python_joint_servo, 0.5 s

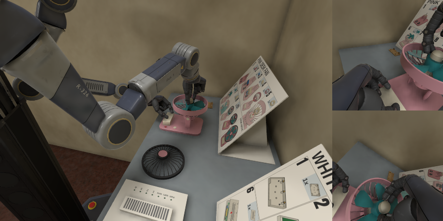R joints -32 32 -3 73 11 -69 -17, 491 125 143, 0 -2 -100, 62 78 -1, 30, tips 15 24 124, 24 69 126, 6 69 125, -10 41 64, -22 40 57. L joints 20 -28 -10 96 24 -14 26, 409 183 46, 52 -49 -70, -70 -71 -2, 19, tips 20 -23 124, 17 -71 125, 6 -44 73, -9 -40 64, -21 -40 58. Torso joints 684. Base. Camera 263 -472 490, 17 83 -54, 97 -22 -3
right.servo_j([-0.565, 0.550, -0.053, 1.269, 0.196, -1.204, -0.298])
right.gripper.move(0.030)
right.move_thumb(0.015, 0.024, 0.124)
right.move_index(0.024, 0.069, 0.126)
right.move_middle(0.006, 0.069, 0.125)
right.move_ring(-0.010, 0.041, 0.064)
right.move_little(-0.022, 0.040, 0.057)
left.servo_j([0.356, -0.481, -0.166, 1.673, 0.421, -0.237, 0.459])
left.gripper.move(0.019)
left.move_thumb(0.020, -0.023, 0.124)
left.move_index(0.017, -0.071, 0.125)
left.move_middle(0.006, -0.044, 0.073)
left.move_ring(-0.009, -0.040, 0.064)
left.move_little(-0.021, -0.040, 0.058)
torso.move(0.684)
base.move(0.000, 0.000, 0.000)

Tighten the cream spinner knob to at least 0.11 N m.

right.servo_j([-0.432, 0.741, -0.092, 0.971, 0.627, -1.392, -1.073])
right.gripper.move(0.004)
right.move_thumb(0.015, 0.032, 0.124)
right.move_index(0.023, 0.060, 0.125)
right.move_middle(0.006, 0.061, 0.125)
right.move_ring(-0.010, 0.041, 0.065)
right.move_little(-0.021, 0.040, 0.059)
left.servo_j([0.367, -0.477, -0.174, 1.653, 0.412, -0.250, 0.461])
left.gripper.move(0.024)
left.move_thumb(0.015, -0.020, 0.124)
left.move_index(0.015, -0.073, 0.125)
left.move_middle(0.006, -0.044, 0.072)
